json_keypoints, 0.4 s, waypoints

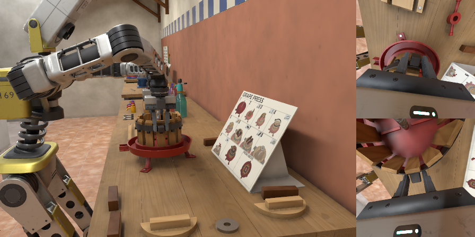R 430 -33 165, -1 -1 -100, 100 0 -1, 34. L 429 189 164, 0 -1 -100, 100 2 0, 34. Base. Camera 349 -1135 445, 13 97 -22, 99 -14 -3
{"right": {"points": [431.2, -31.8, 285.0, 403.6, -33.3, 165.1, 457.3, -33.1, 164.8]}, "left": {"points": [428.6, 190.5, 283.6, 455.5, 189.4, 163.6, 401.8, 188.5, 163.6]}, "base": [0.0, 0.0, 0.000]}

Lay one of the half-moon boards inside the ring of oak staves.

{"right": {"points": [430.7, -36.7, 332.5, 403.1, -38.6, 212.7, 456.7, -37.5, 212.4]}, "left": {"points": [426.4, 194.1, 332.2, 453.3, 193.0, 212.2, 399.7, 192.1, 212.2]}, "base": [-0.1, 0.0, 0.000]}
